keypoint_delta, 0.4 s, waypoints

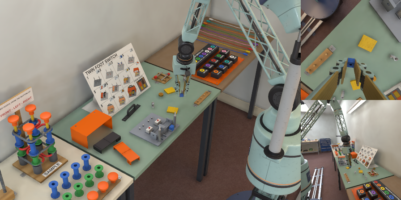R 194 1354 1934, -1 99 14, -100 1 -7, 22. Base. Camera 1443, 1 59 81, 100 -1 0

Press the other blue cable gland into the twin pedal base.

R496496513478502480523502483 B500500500
